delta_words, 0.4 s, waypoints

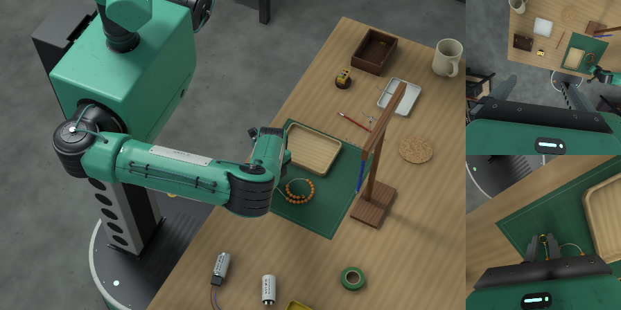R 21 1700 1047, 0 100 0, 73 0 69, 19. L 263 1163 1403, 0 100 0, -44 0 -90, 110. Base. Camera 1722, -4 83 56, 100 5 0

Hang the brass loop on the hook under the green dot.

R right 9 up 75 near 4 tipaway 1 ccw 32 tipleft 3 close 9 L left 1 tipaway 0 B500500500
